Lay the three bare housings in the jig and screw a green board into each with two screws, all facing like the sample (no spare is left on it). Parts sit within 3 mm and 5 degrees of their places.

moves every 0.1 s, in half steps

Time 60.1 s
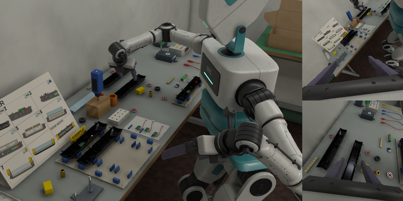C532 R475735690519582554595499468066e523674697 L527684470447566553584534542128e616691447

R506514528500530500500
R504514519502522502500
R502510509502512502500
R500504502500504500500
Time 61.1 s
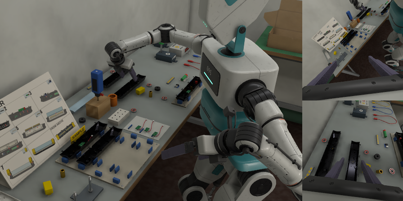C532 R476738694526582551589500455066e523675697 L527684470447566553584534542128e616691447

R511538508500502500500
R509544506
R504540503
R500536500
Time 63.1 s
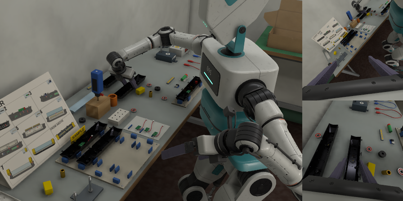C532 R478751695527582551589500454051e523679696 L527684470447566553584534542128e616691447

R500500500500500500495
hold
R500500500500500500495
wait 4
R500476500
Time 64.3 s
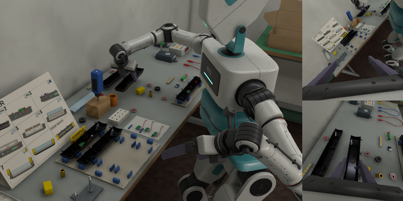C532 R478738694519582554594500467049e526675699 L527684470447566553584534542128e616691447

R503460484500466500500
R506468479500464498500
R508472473500464498500
R509476469500464500500
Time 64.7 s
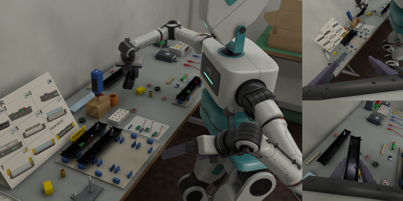C532 R479731689503582557600500494049e530673702 L527684470447566553584534542128e616691447

R509480465500464500500
R510484461500464500500
R509486455500464500500
R509488449498464500500
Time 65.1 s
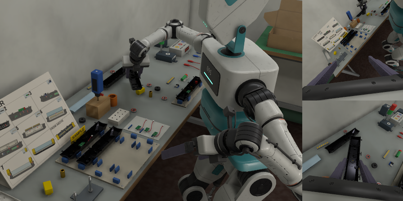C532 R481728680487582556597501522049e533672703 L527684470447566553584534542128e616691447

R510490443498466498500e491490496
R511492437500466498500e482492490
R511494431500464500500e479504485
R510496424500464500500e471508482
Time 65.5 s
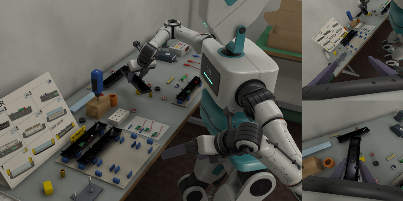C532 R483726665472582550588500548049e530671702 L527684470447566553584534542128e616691447

R508496416500464500500e457506471
R507496409500464498500e447504460
R506496403500464498500e440496453
R505496399498464500500e440494444
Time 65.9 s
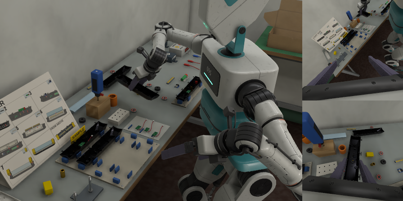C532 R485725647461582543574500568049e518671693 L527685470447566553584534542128e616691447

R504496395498462500500e439478438
R502496392498462500500e440458428 Le500500500
R500496392500464500500e443444421
R500496396500464500500e454438419
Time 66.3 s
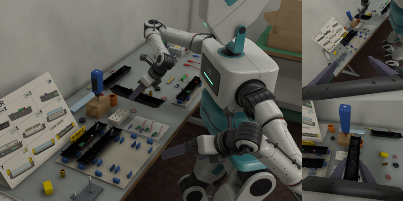C532 R485724621450581529549500587049e505664677 L527684470447566553584534542128e616691447

R499496398498464500500e467436424
R498496402498464498500e475456433
R500498404498462498500e482478441
R499498406498462500500e484490448
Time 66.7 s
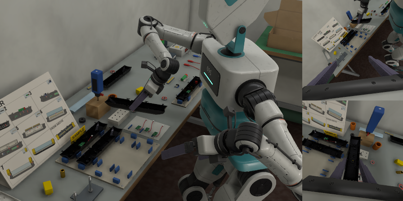C532 R485724599444582513523499597049e498654661 L527685470447566553584534542128e616691447

R498498412500462502500
R499498416500464500500
R501500418498464500500
R500500420498462500500
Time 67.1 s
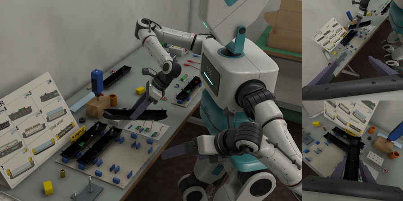C532 R485724583443582500498499600049e496654651 L527684470447566553584534542128e616691447

R499502426498462500500
R500504431498464500500
R502504433500464500500
R503506435500462500500
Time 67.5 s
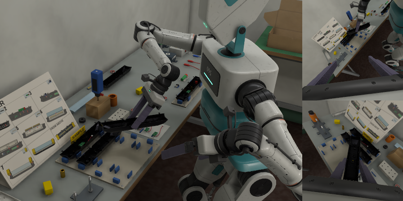C532 R485725565446582482467499594049e495655647 L527684470447566553584534542128e616691447

R503508437498462500500
R502510443498464500500
R503512447500464500500
R504514450500464500500
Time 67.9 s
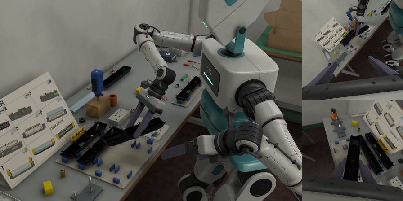C532 R486727553453582467442500581049e494657645 L527684470447566553584534542128e616691447

R504518452498464500500
R505522456498464500500
R504526460500464500500
R505530464500464500500e498512500
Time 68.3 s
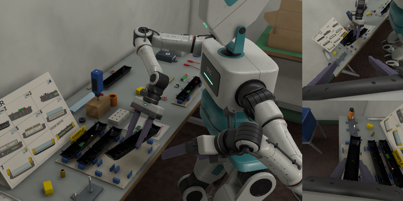C532 R487732543464582456422500563049e494661645 L527684470447566553584534542128e616691447

R506536471498464500500e500514502
R506540481498470500500
R504538491500478500500
R501520496500488500500
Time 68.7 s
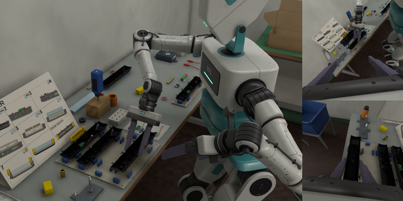C532 R488740539474582449411500545049e494665645 L527685470447566553584534542128e617691447

R500506500500496500500
hold
hold
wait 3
R500512500
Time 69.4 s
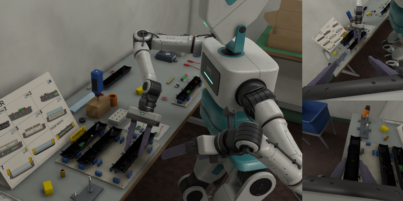C532 R488741539474582449411500545049e494665645 L527684470447566553584534542128e617691447

R500526500
R498528500
R498524500
R500522498
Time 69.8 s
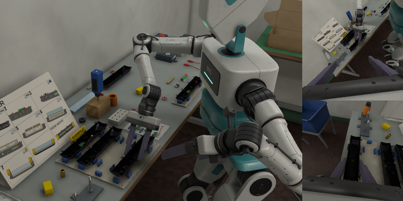C532 R487746539474582449411500545049e493669645 L527684470447566553584534542128e617691447

R502520498
R502512500500500502500
hold
hold
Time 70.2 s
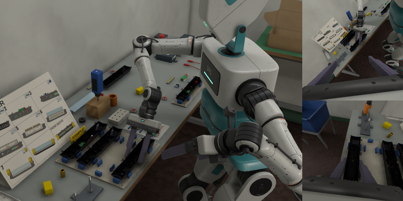C532 R488749539474581448411500545049e494671645 L527684470447566553584534542128e617691447

hold
R500502500500500498517
hold
hold
hold
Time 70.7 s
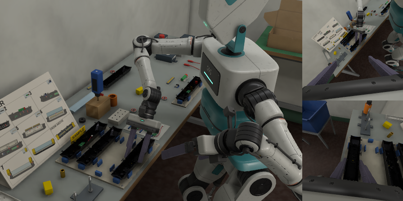C532 R488749539474582448411500545050e494671645 L527684470447566553584534542128e617691447

hold
hold
hold
hold
R500476500e498476498
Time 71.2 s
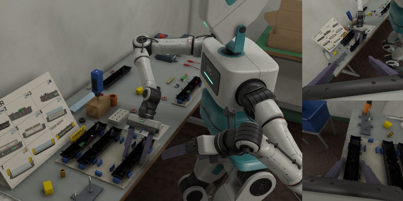C532 R488749539474582449411500545066e494671645 L527685470447566553584534542128e617691447

R499456504500502502500
R494456517500512502500
R487466534500524500500
R483476552498530500500
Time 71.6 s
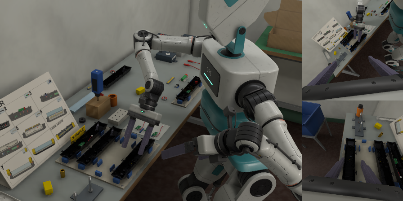C532 R486740544468581452417500555066e494666648 L527684470447566553584534542128e616691447

R482484564498534502500
R479486571500536502500e508496539
R478488573500536502500e509492537
R478490575500538502500e510496539
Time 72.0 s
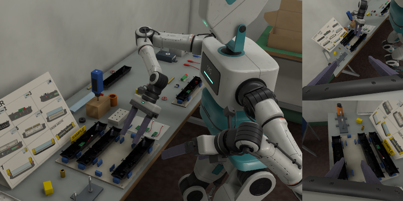C532 R481736560455580461435500576066e496665657 L527684470447566553584534542128e617690447

R480492577498538500500e513500537
R479492579500536502500
R479490579500536502500
R481494580500536502500
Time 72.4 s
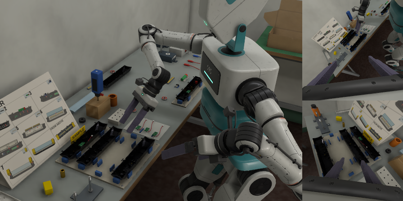C532 R477735578445579474459501591066e499666666 L527685470447566553584534541128e617690447

R479492579500536502500e516496532 Le500500498
R479492579502536502500e515492528
R481492582502538502500e516498532
R481492582500538502500e518500530
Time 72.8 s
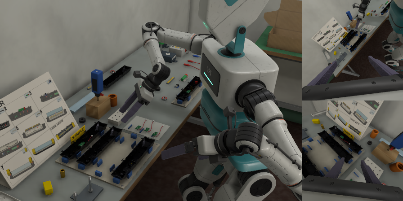C532 R473733596439578491486500599066e503665674 L527685470447566553584534542128e617691447

R481492582500536502500e520498531
R483494582502536502500e519496528
R483496582502538500500
R483494582502538502500
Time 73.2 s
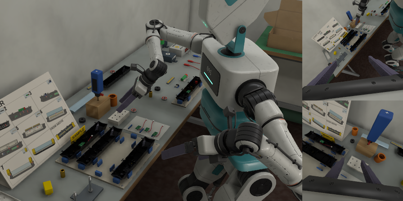C532 R468731614438578508514500599066e508665681 L527685470447566553584534542128e617691447

R483494582502536502500
R485494583502536502500
R485494581502536502500
R485496581502536502500e520494523
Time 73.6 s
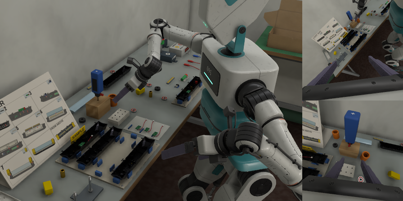C532 R465730632441577526540500592066e513666687 L527684470447566553584534542128e617691447

R485496583502538502500
R485494581502538500500
R487496579502536500500
R487496579502536502500
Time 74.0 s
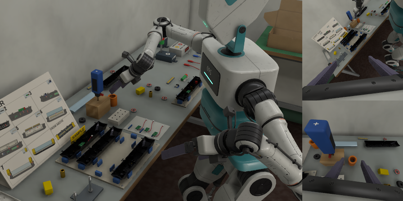C532 R462729650450576542564500577066e517665692 L527685470447566553584534542128e617691447

R487496579502536502500
R487496579502536502500
R487498579502536502500
R490498578502538500500e507496506
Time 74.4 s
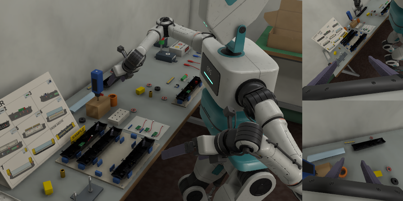C532 R459729668463575555583500556066e520666695 L527684470447566553584534542128e617691447

R490496576502536500500e505492503
R488496575504536503500
R490500576504536501500
R491502574502536500500
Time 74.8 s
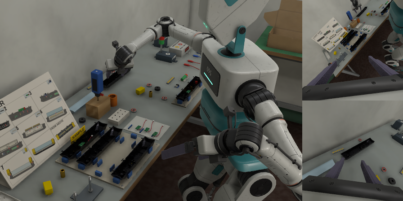C532 R457729684480574564595500531066e521665695 L527684470447566553584534542128e617691447

R491502572502536500500
R491500570504536501500
R490502567504536501500
R490506565502536500500
